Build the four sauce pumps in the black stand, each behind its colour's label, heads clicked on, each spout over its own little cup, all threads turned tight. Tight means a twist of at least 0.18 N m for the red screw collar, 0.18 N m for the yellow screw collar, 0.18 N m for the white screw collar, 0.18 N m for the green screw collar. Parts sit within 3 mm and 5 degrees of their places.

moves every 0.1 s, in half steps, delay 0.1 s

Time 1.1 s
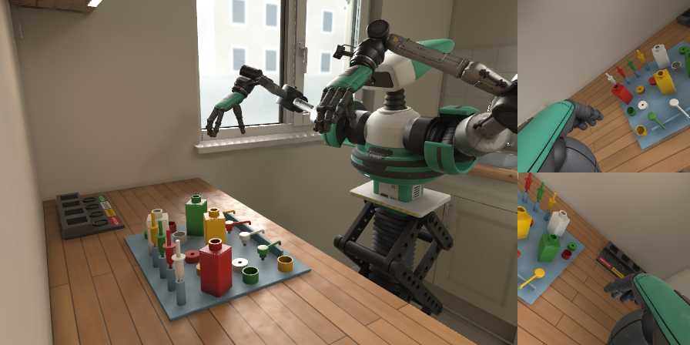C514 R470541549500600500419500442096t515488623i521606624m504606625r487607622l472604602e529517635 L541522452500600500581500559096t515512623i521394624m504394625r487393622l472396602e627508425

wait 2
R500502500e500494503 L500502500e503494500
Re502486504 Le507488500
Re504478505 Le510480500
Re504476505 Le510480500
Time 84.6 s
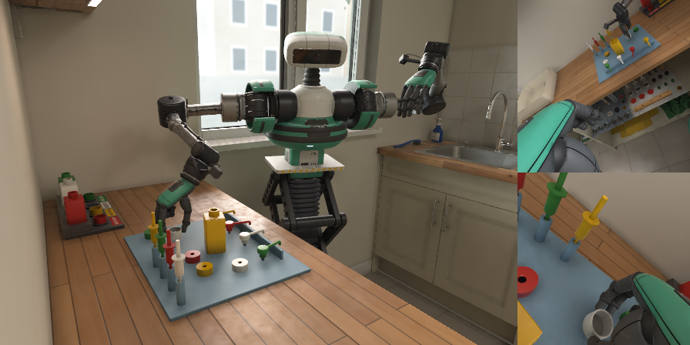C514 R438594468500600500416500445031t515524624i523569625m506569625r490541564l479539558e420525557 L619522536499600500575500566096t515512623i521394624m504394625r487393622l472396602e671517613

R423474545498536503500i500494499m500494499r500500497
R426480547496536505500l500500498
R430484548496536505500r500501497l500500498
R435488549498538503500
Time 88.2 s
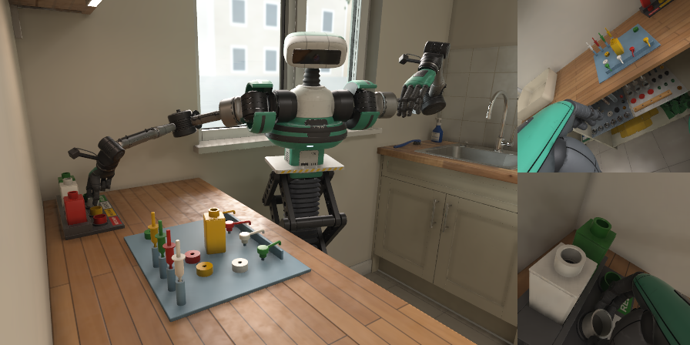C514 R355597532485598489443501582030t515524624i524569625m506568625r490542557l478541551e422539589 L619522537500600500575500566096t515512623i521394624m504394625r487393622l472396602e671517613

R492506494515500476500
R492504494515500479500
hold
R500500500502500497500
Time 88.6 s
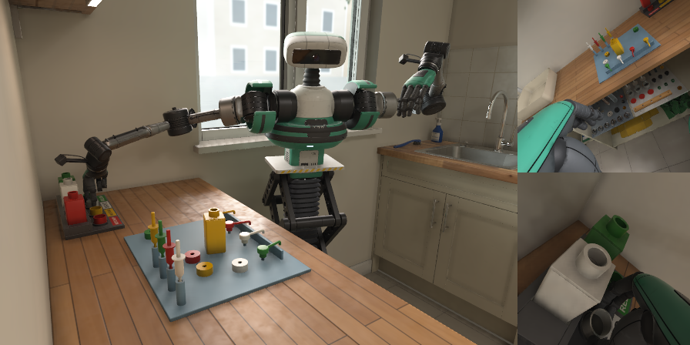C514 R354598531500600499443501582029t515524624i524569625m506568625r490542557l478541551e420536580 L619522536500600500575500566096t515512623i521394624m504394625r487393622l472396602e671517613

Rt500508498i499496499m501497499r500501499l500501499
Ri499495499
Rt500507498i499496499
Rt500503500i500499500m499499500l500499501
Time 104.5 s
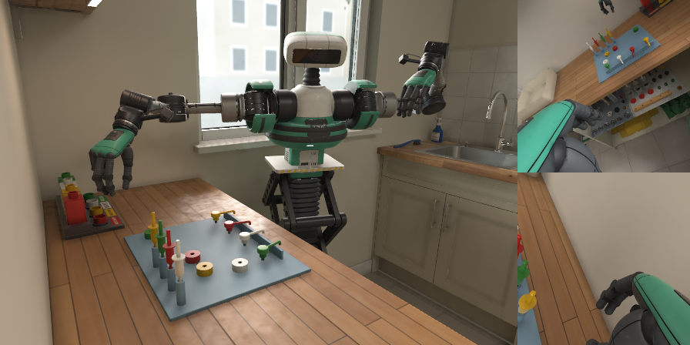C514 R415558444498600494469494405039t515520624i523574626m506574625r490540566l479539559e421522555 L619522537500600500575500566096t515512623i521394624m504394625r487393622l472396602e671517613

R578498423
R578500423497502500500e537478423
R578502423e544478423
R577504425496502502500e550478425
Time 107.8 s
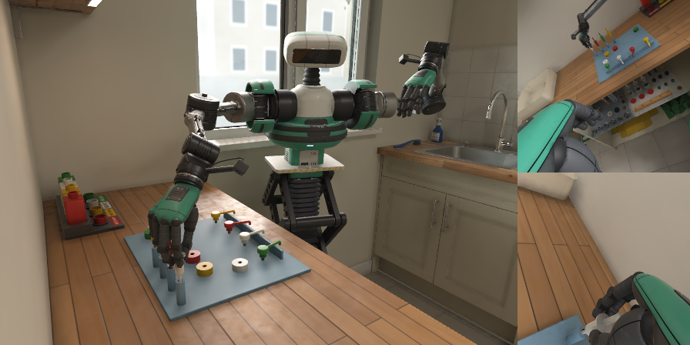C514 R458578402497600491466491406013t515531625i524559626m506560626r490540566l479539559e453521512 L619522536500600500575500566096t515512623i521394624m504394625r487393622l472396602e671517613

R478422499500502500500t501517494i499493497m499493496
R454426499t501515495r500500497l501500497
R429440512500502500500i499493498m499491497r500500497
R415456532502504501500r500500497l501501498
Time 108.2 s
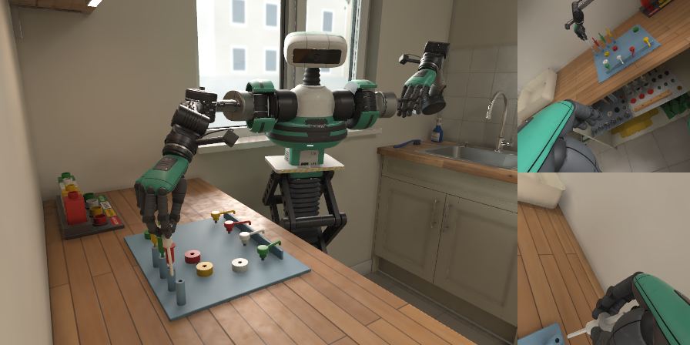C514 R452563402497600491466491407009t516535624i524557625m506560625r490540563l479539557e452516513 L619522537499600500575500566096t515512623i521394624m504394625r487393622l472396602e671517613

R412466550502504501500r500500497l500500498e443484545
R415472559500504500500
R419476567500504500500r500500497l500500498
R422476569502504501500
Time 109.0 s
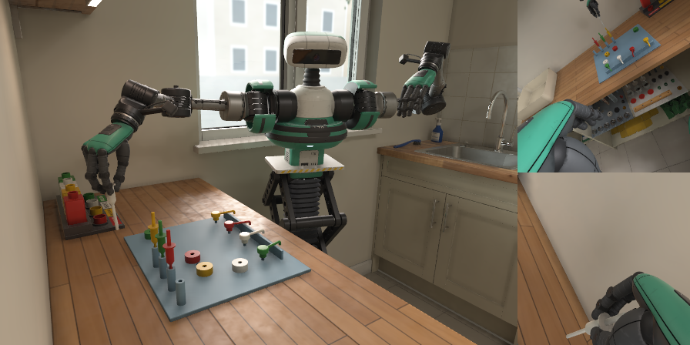C514 R416551428495600492459491409008t516535624i524556625m505559625r490541557l479540552e429516537 L619522536499600500575500566096t515512623i521394624m504394625r487393622l472396602e671517613

R429484580503504500500r500502499l500501499
R431486581503506500500
R431486581502506501500
R431488581502506501500
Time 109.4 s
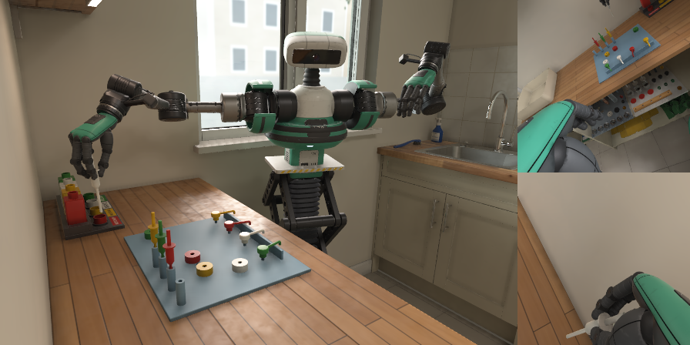C514 R401548445494600493455491411008t516535624i524556625m505559625r490543556l478542551e422520552 L619522537499600500575500566096t515512623i521394624m504394625r487393622l472396602e671517613

R433488582
R433490582502504501500e493528554
R434490583502506501500e497532552
R434490583502506501500
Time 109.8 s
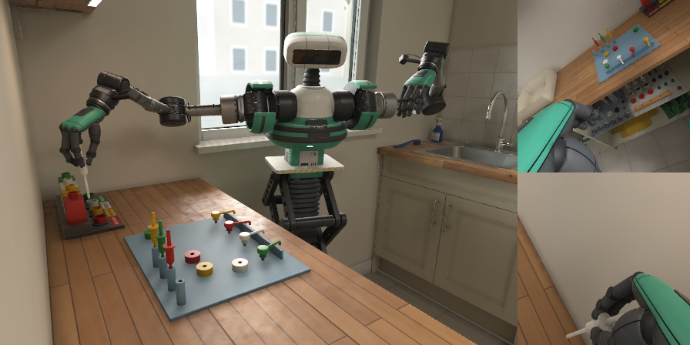C514 R386546463493600494452491413008t516535624i524556625m505559625r490543556l478542551e419525565 L619522537500600500575500566096t515512623i521394624m504394625r487393622l472396602e671517613

R436490584502506501500
R435496586502506501500
R436494584500506500500
R436494584e504518532
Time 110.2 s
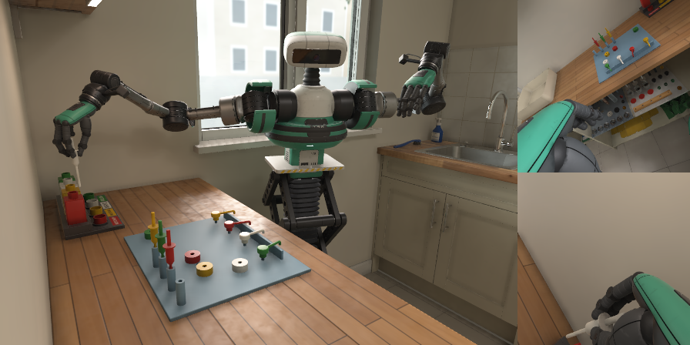C514 R371544482492599494448491415008t516535624i524556625m505559625r490543556l478542551e419531575 L619522537500600500575500566096t515512623i521394624m504394625r487393622l472396602e671517613

R436496587502504501500e505518531
R436498587502506501500e504514525
R436498587502506501500t499514495
R437500586502504501500
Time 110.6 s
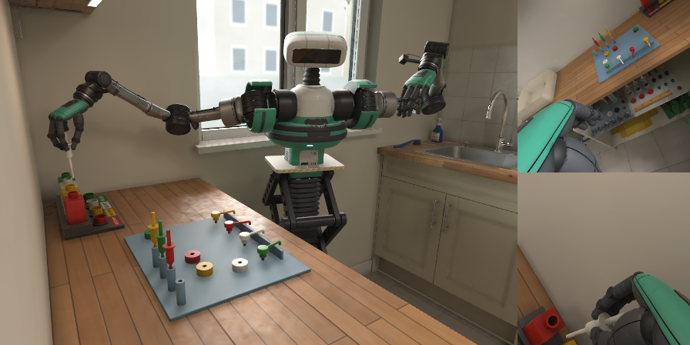C514 R357543500491599495445491417008t516535624i524556625m505559625r490543556l478542551e420534582 L619522537500600500575500566096t515512623i521394624m504394625r487393622l472396602e671517613

R439506587502504501500
R443510582502504501500
R453518567
R466522550
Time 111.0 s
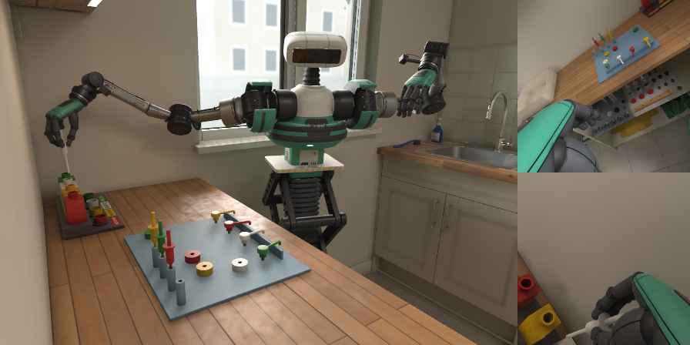C514 R344545518491599496443491418008t515535624i524556625m505559625r490543556l478542551e420535587 L619522537500600500575500566096t515512623i521394624m504394625r487393622l472396602e671517613

R481516526
hold
hold
hold
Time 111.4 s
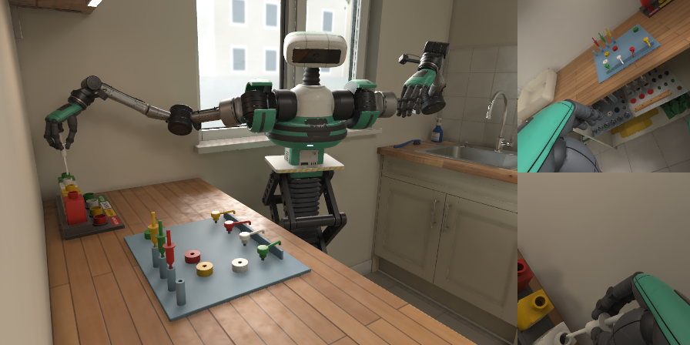C514 R341548523491599496443491418008t515535624i524556625m505559625r490543556l478542551e421535588 L619522537500600500575500566096t515512623i521394624m504394625r487393622l472396602e671517613

hold
hold
R503508500502502507500t500513496i498494497m500491495
R508516499505502511500
R507530500e508524513
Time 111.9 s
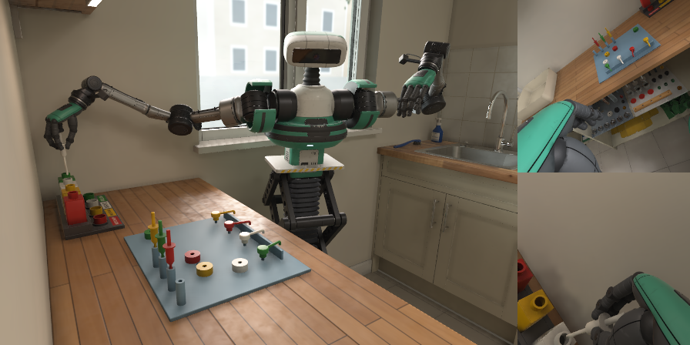C514 R341548523488599497443491418008t515535624i524556625m505559625r490543556l478542551e421536589 L619522537500600500575500566096t515512623i521394624m504394625r487393622l472396602e671517613

R503542500500500503500
R500554500
R497558500
R499554502
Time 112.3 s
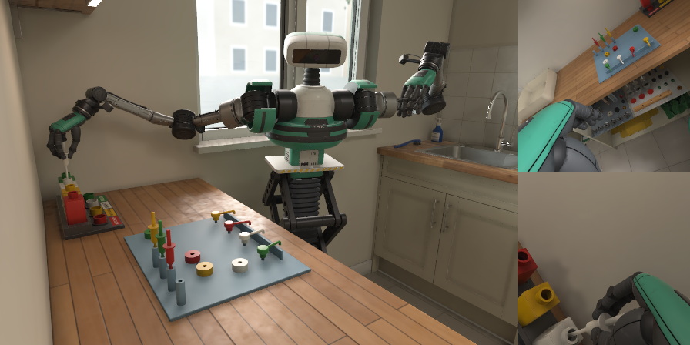C514 R342557523485599498443490418008t515534624i523556624m506559625r490543556l478542551e423541592 L619522537500600500575500566096t515512623i521394624m504394625r487393622l472396602e671517613

R500546500
R502536501
R500530500
R500526500
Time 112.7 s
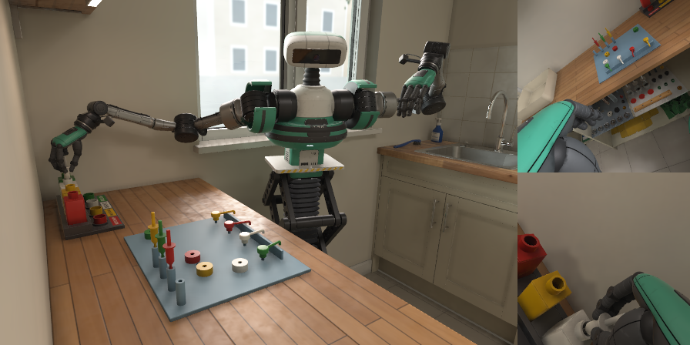C514 R341567523485599498443490419008t515534624i523556624m506559625r490543556l478542551e424544594 L619522537500600500575500566096t515512623i521394624m504394625r487393622l472396602e671517613

R500524500
R502514501
R500504500
hold
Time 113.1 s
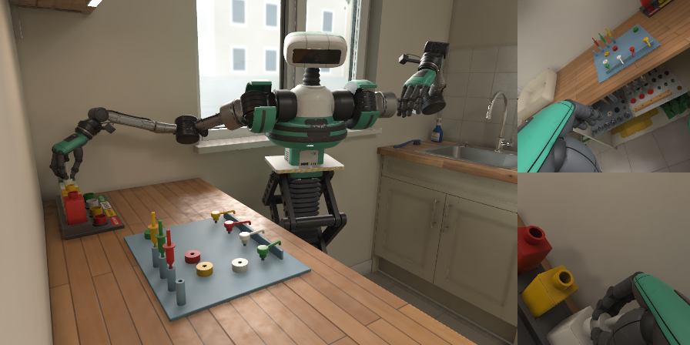C514 R341572523485599498443490418008t515534624i523556624m506559625r490543556l478542551e425546595 L619522537500600500575500566096t515512623i521394624m504394625r487393622l472396602e671517613

R500502500
Rt500510497i499496499m500493497
Rt500504499i500499500m500498499
Rt500499500i500501500m500501500
Rt500499500i500501500m500501500
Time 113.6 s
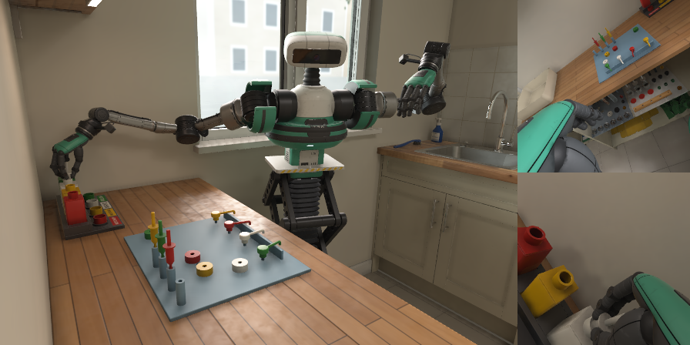C514 R342572523485599498443489419010t515534624i524556625m505560625r490543556l478542551e425546595 L619522537499600500575500566096t515512623i521394624m504394625r487393622l472396602e671517613

R498502499500502500500t500498500i500502500m500502500
R498502499500500500500t500498500i500503500m500502500
Rt500494500i500509501m500506500r500499501l500499501
Rt500487500i501517501m500511500r500497503
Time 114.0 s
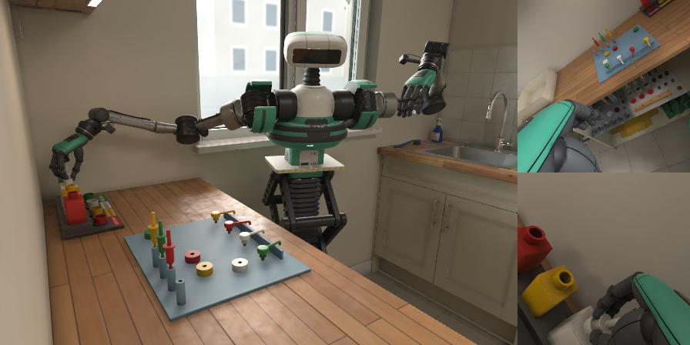C514 R342572523485599498443489419014t515531624i523558624m505563625r490543556l478542551e425546595 L619522537499600500575500566096t515512623i521394624m504394625r487393622l472396602e671517613

R500496500500502500500i500519501m501510500r500498506l500499504
R500466500t500494500i500509500l501499503
R505436496i500501500r500500503l501499506e490482490
R525430476500498500500r500500502e491484489
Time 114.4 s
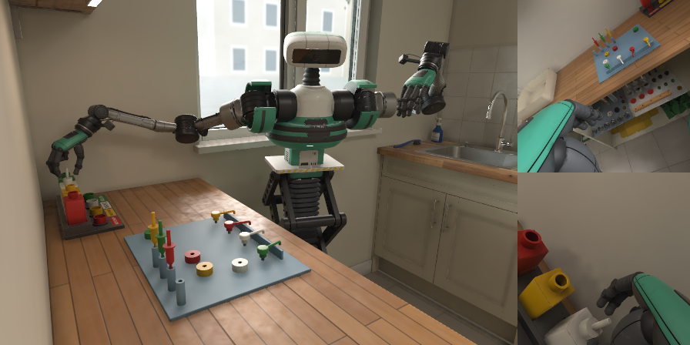C514 R341567523485599498442489419040t515520624i524576625m506573625r490540562l478540554e425545595 L619522537500600500575500566096t515512623i521394624m504394625r487393622l472396602e671517613

R547440453r500500502l500499504e493488490
R563458434501498498500r500500502l500500502
R571474426r500500502
R574484423500498497500r500500502
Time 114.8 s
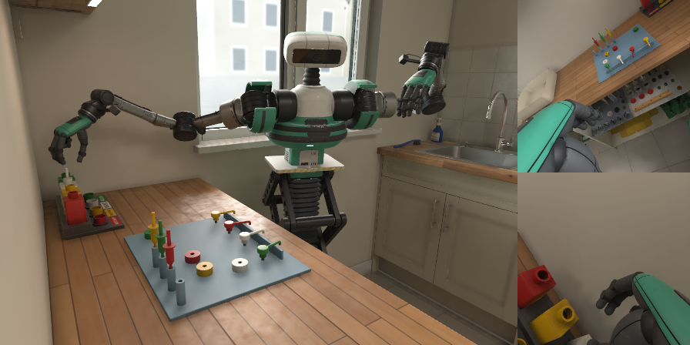C514 R352556512485599498443490418039t515520624i524574625m506574625r490540564l478539559e423542593 L619522537500600500575500566096t515512623i521394624m504394625r487393622l472396602e671517613

R575488424
R575492424500498497500e493494475
R577492422498496496500e492494470
R575494421e492490467
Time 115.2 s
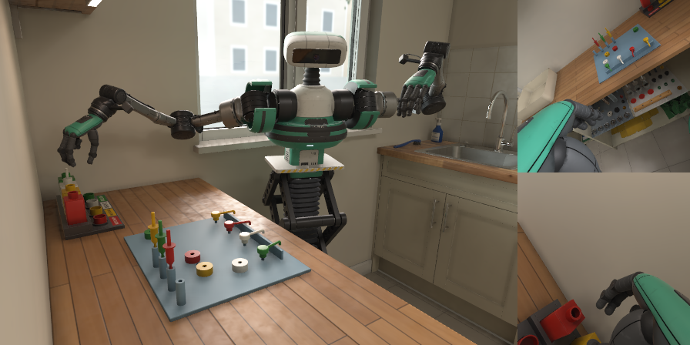C514 R369554496487599497444490418039t515520624i524574625m506574625r490540566l479539559e422540589 L619522537500600500575500566096t515512623i521394624m504394625r487393622l472396602e671517613

R574496423500498497500e492486464
R577496422
R577498422497498498500
R575500424497496498500
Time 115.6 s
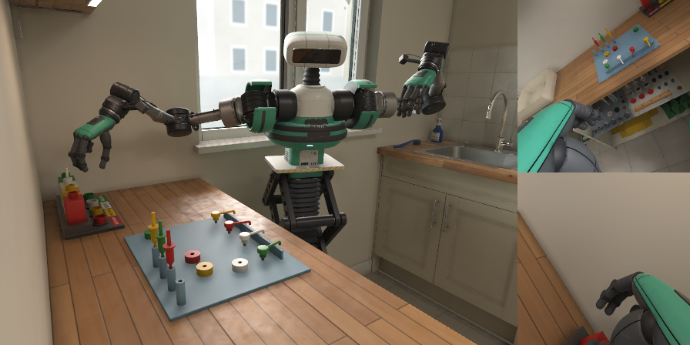C514 R386553479489599496445491417039t515520624i524574625m506574625r490540566l479539559e420537581 L619522537500600500575500566096t515512623i521394624m504394625r487393622l472396602e671517613

R575502424
R575502424500498497500
R575502424498498496500
R575504424498498496500
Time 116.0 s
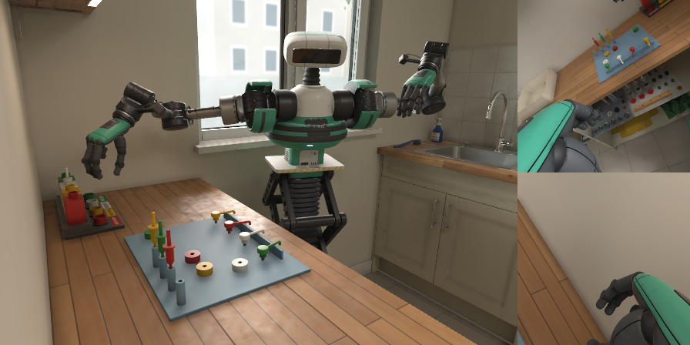C514 R402554462491599495447491416039t515520624i524574625m506574625r490540566l479539559e419530570 L619522537500600500575500566096t515512623i521394624m504394625r487393622l472396602e671517613

R577504422497498498500
R575506424498496499500
R575506424498496499500
R575508424497498498500
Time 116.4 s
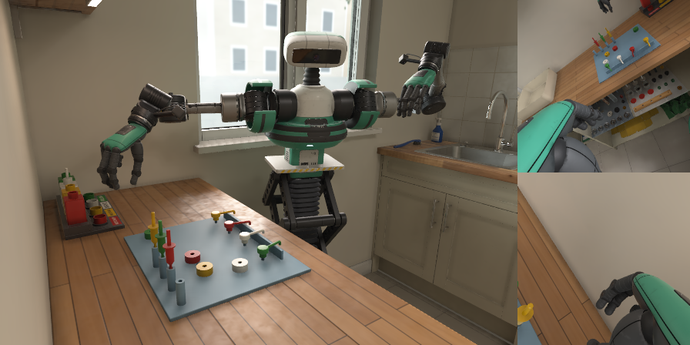C514 R419555446492600494448491415039t515520624i524574625m506574625r490540566l479539559e421522555 L619522537500600500575500566096t515512623i521394624m504394625r487393622l472396602e671517613

R575510424
R575510424497498498500e540464425 Le501500498
R575512424
R571514426498498499500
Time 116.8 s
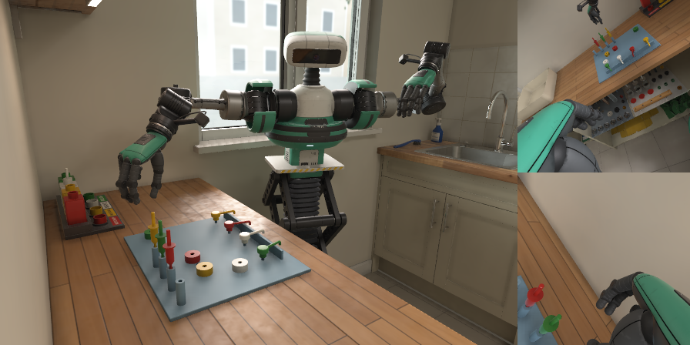C514 R436558429494600493449491414039t515520624i524574625m506574625r490540566l479539559e428515539 L619522536500600500575500566096t515512623i521394624m504394625r487393622l472396602e671517613

R571524430498498499500
R557528442
R539530460
R520518480
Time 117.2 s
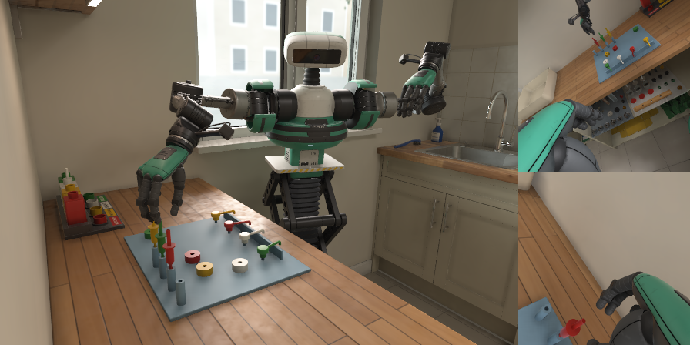C514 R450563415495600493450491414039t515520624i524574625m506574625r490540566l479539559e440512524 L619522536500600500575500566096t515512623i521394624m504394625r487393622l472396602e671517613

hold
hold
R499500502
R500504500
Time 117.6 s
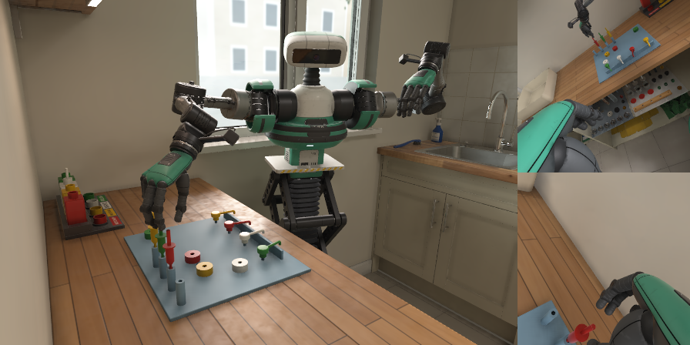C514 R451565414495600492450491414039t515520624i524574625m506574625r490540566l479539559e442512521 L619522537500600500575500566096t515512623i521394624m504394625r487393622l472396602e671517613

R497518500498498499500
R496536502
R496550502
R500552500e505510494
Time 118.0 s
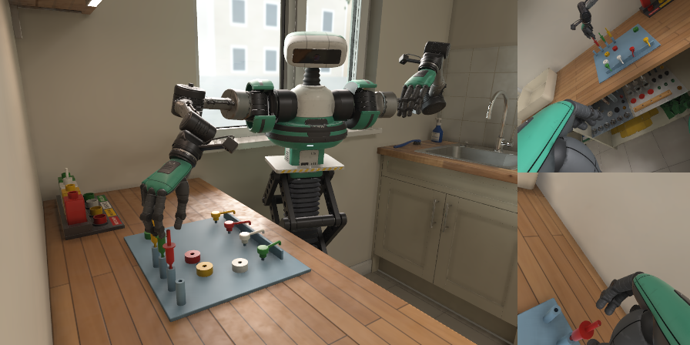C514 R451570414496600492450490414039t515520624i524574625m506574625r490540566l479539559e442514521 L619522536499600500575500566096t515512623i521394624m504394625r487393622l472396602e671517613

R500546500
R500532500
R499518502
hold
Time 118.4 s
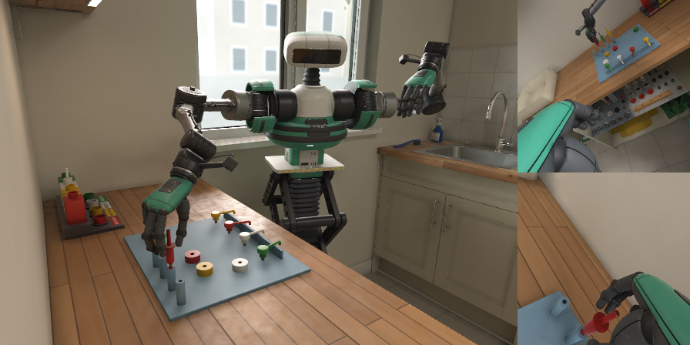C514 R451579414496600492450491414039t515520624i524574625m506574625r490540566l479539559e443516520 L619522536499600500575500566096t515512623i521394624m504394625r487393622l472396602e671517613

hold
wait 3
Rt500505500i500495500m500495500
R500500500500498500500t500511500i500489500m500489500
R500500500500500500500t500511500i500488500m500488500
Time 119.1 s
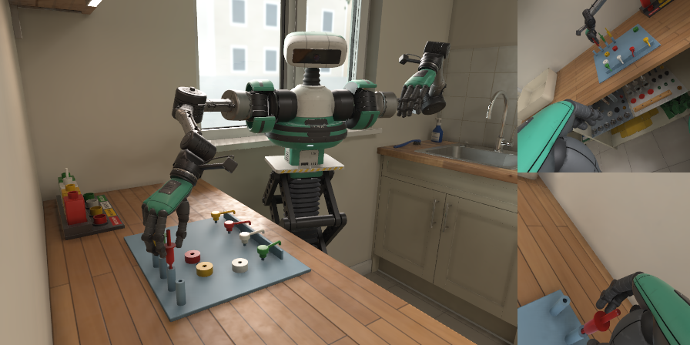C514 R451580414496600492450491414037t515521624i524572625m506572625r490540566l479539559e442516520 L619522536500600500575500566096t515512623i521394624m504394625r487393622l472396602e671517613

R500500500500502500500t500511500i500488500m500488500
Rt500506500i500495500m500495500
R500494500500498500500t500499500i500499500
R500464500t501504498i499497498m500499498
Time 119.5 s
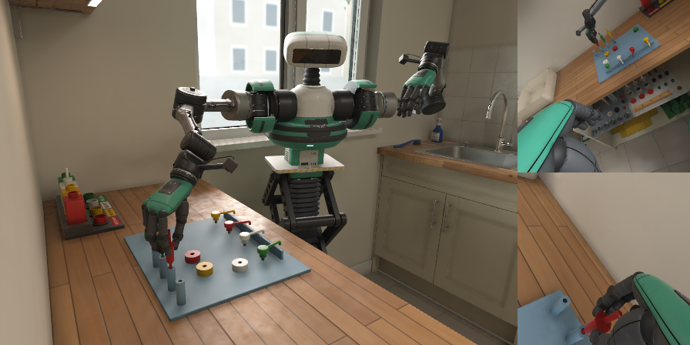C514 R451580414496600492450491414013t514532625i524560626m507559626r490540566l479539559e443516520 L619522536500600500575500566096t515512623i521394624m504394625r487393622l472396602e671517613

R496432499500500500500t502510496i498494497m499496497r500500497l500500497
R476420495500502500500t502515495i498493498m499494497l501500497
R450424493t502513496r500500497
R424438506i499493498r500500497l501501498e484484518 Le500500500
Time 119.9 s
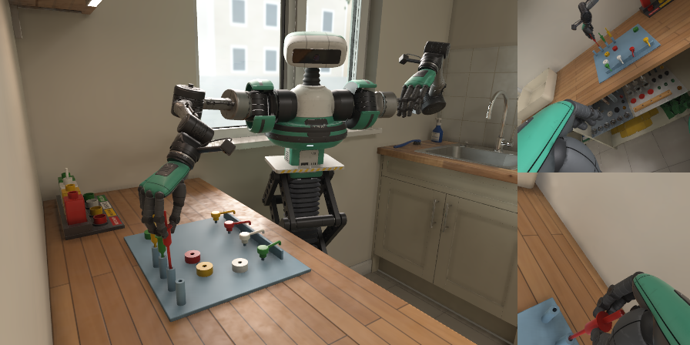C514 R449568413496600491450490414010t515534623i523559625m506558624r490540563l479539557e442514522 L619522537500600500575500566096t515512623i521394624m504394625r487393622l472396602e671517613

R409450523502500501500t501512496i499492497m500494498l500500498e472486534
R405458542r500500497l500500498
R409464557i499493498r500500497l500500498
R413468565500500503500
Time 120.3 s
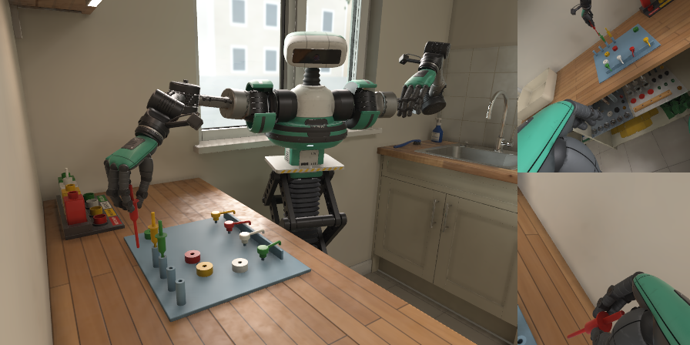C514 R430556417495600492450491414009t515534623i524558625m506557624r490540560l479540555e436511528 L619522536499600500575500566096t515512623i521394624m504394625r487393622l472396602e671517613

R416472570m500495498r500501498l500501498
R420474573
R422476577502500501500
R422480579t500512496r499501499l500501499
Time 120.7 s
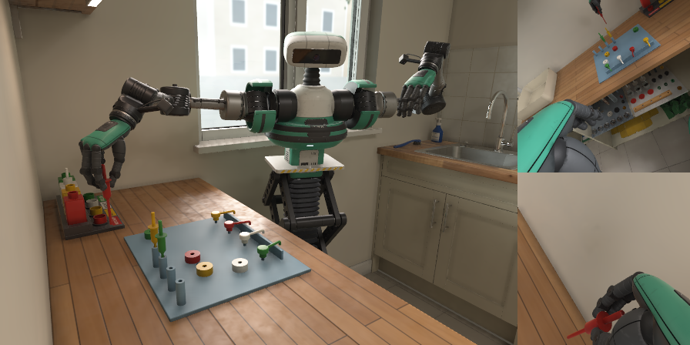C514 R412550432494599492451490414009t515534623i524559625m506557624r490541558l479541552e426516542 L619522537499600500575500566096t515512623i521394624m504394625r487393622l472396602e671517613

R424482581503502502500
R425482582
R427484583502500501500r500501499
R429488584e491536553
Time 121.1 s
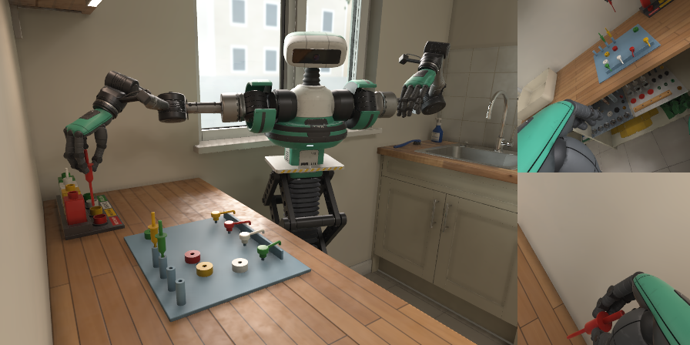C514 R395546450492599493450490414009t514534623i524558625m506557624r490541557l478542552e421522556 L619522537499600500575500566096t515512623i521394624m504394625r487393622l472396602e671517613

R430488585502500501500e495538548
R432492586e497536545
R431496588503500502500e499530542
R432502589e502530541
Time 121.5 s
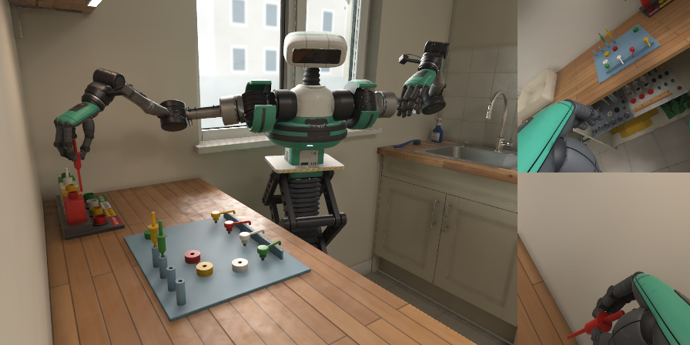C514 R379543468491599493450489414009t514534623i524558625m506557624r490542556l478542551e419530567 L619522537500600500575500566096t515512623i521394624m504394625r487393622l472396602e671517613

R437504586e503526540
R449518569e505526534
R463526550
R480518525
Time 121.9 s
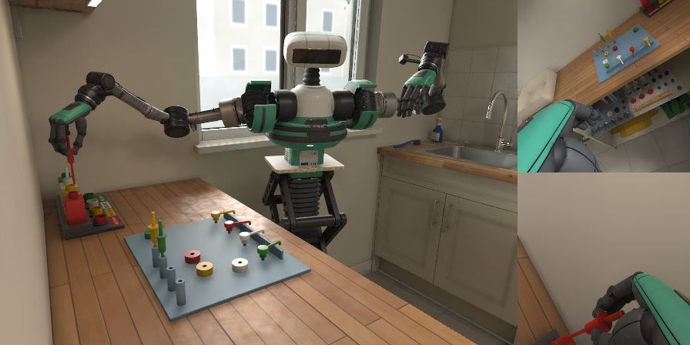C514 R366545486491599494451490414009t514534623i524558625m506557624r490542556l478542551e420536575 L619522537500600500575500566096t515512623i521394624m504394625r487393622l472396602e671517613

hold
hold
hold
R502500501
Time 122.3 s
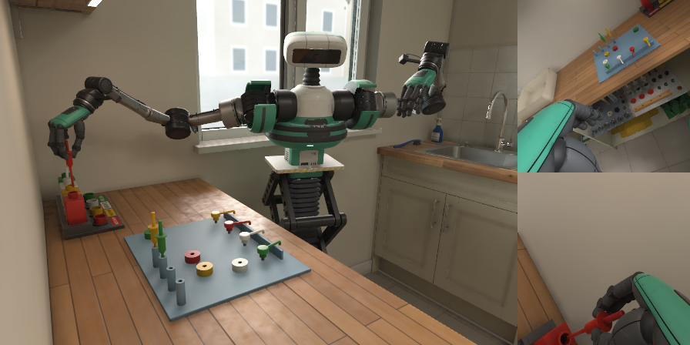C514 R363547489491599494450490414009t514534623i524558625m506557624r490542556l478542551e420537577 L619522536500600500575500566096t515512623i521394624m504394625r487393622l472396602e671517613

hold
R499504502
R497512498500500503500
R497524498
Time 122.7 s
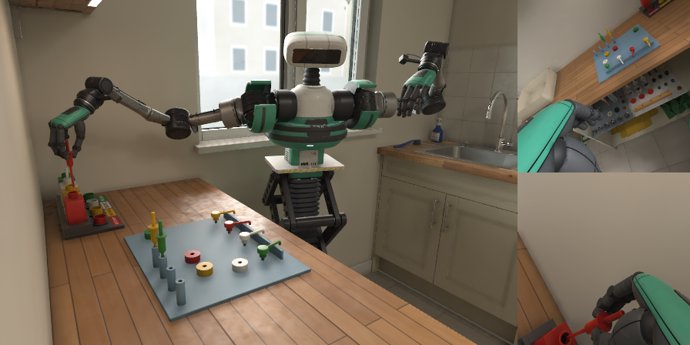C514 R363548489490599494450490414009t514534623i524558625m506557624r490542556l478542551e420538577 L619522537500600500575500566096t515512623i521394624m504394625r487393622l472396602e671517613

R498536499
R499548502
R499556502
R500558500
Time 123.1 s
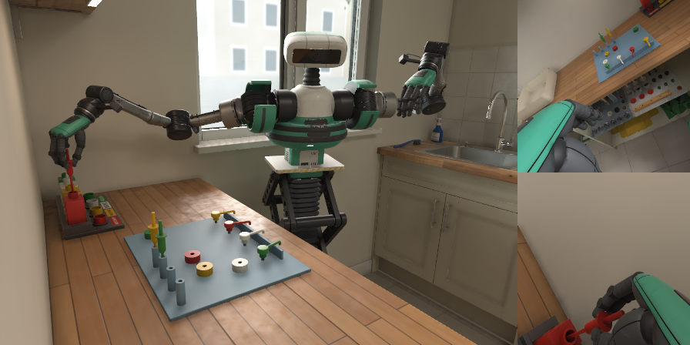C514 R363555489489599495451490414009t514534623i524558625m506557624r490542556l478542551e420539580 L619522536500600500575500566096t515512623i521394624m504394625r487393622l472396602e671517613

R503550500e506518509
R502540501
R500532500
R500528500
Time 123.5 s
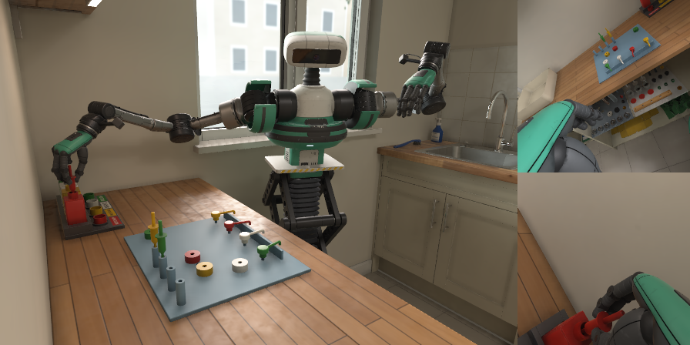C514 R363566489489599494451490414009t514534623i524558625m506557624r490542556l478542551e422543582 L619522536500600500575500566096t515512623i521394624m504394625r487393622l472396602e671517613

R499528502
R499520502
hold
hold
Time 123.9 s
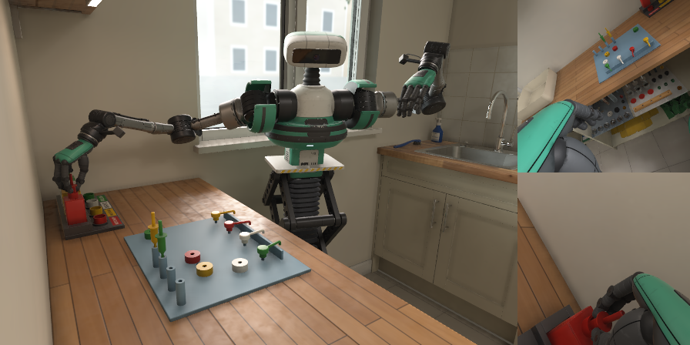C514 R363572489489599494451490414009t514534623i524558625m506557624r490542556l478542551e422544583 L619522537500600500575500566096t515512623i521394624m504394625r487393622l472396602e671517613

R500502500t500509498i499494498m500496499r500501500
Rt500503499i500498499m500499499
Rt500499500i500501500m500501500r500499500
R500502500500502500500i500502500m500501500r500499500
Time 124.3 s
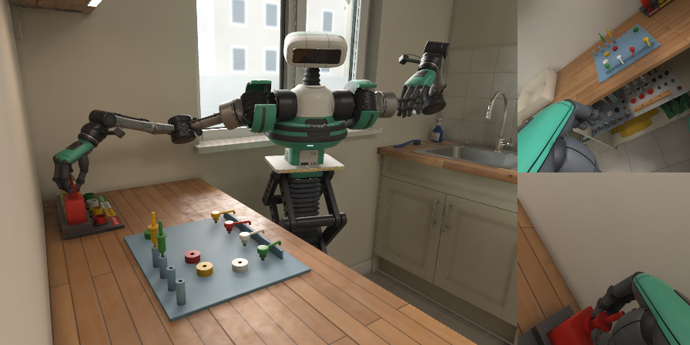C514 R363572489489599494451490414010t514533624i524558625m506558625r490543556l478542551e422544583 L619522537499600500575500566096t515512623i521394624m504394625r487393622l472396602e671517613

Rt500499500i500502500m500502500
R500500500500498500500t500498500i500503500m500502500
Rt500494500i500508500m500508500r500500501l500499501
R500494500500502500500t501486500i500513500m500514500r500498503l500498504
